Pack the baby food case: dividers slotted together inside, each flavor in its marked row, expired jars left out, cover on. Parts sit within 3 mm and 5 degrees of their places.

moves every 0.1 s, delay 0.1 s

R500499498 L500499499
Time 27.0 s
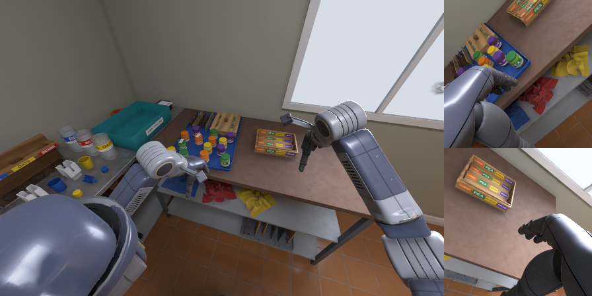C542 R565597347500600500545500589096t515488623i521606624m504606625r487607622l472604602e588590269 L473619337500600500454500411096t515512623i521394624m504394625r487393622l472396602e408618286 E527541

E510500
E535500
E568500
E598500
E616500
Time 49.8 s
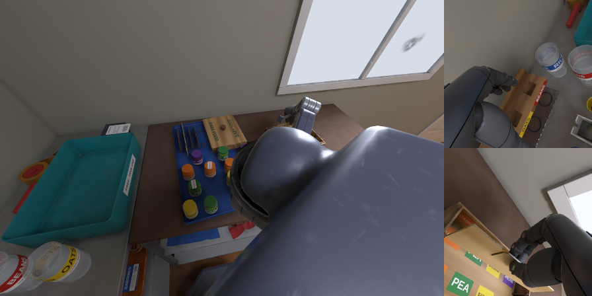C548 R586636418533593516479490597000t513542624i523553625m506556625r490543556l478541551e547614319 L362579211500600500590500456096t515512623i521394624m504394625r487393622l472396602e403574138 E444547

R500500498502501498500
R500500497504502497500
R499500497504503496500
R500500498504503496500
R500501498504503497500e490509495
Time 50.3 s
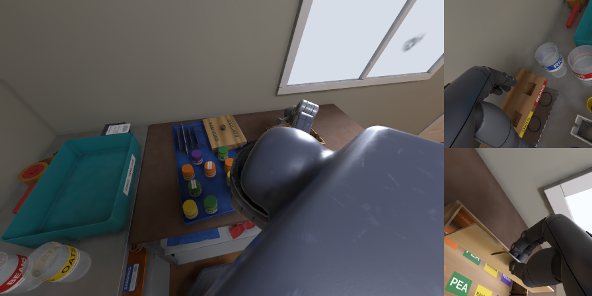C548 R587636418537591519482487597000t513542624i523553625m506556625r490543556l478541551e546617316 L362579211500600500590500456096t515512623i521394624m504394625r487393622l472396602e403574138 E444547

R500501498504503497500
R500503498
R500506498501500499500
R500508499
R500508499
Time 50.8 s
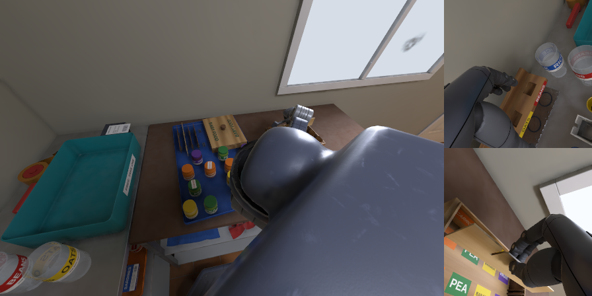C548 R586638417542588523484482597000t513542624i523553625m506556625r490543556l478541551e542620314 L362579211500600500590500456096t515512623i521394624m504394625r487393622l472396602e403573138 E444547

R499505499500500501500
R499502499499500502500
R501502499499500503500
R502503499499500504500
R503504499499500504500
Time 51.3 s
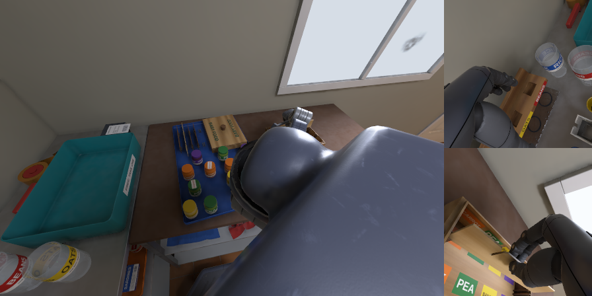C548 R586641417540589522485483597000t513542624i523553625m506556625r490543556l478541551e542620314 L362579211500600500590500456096t515512623i521394624m504394625r487393622l472396602e403573138 E444547

R502504500499500504500t507517493m499491496
hold
R501500499
hold
hold
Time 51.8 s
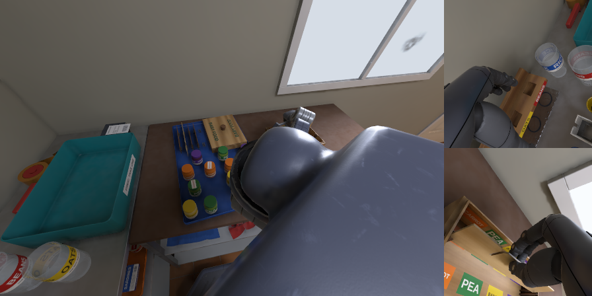C548 R587643417535591521486484598000t514542624i523553625m506556625r490543556l478541551e543619315 L361579211500600500590500456096t515512623i521394624m504394625r487393622l472396602e403573138 E444547

R501503499
R501508499
R501513499
R501515499
R501514499
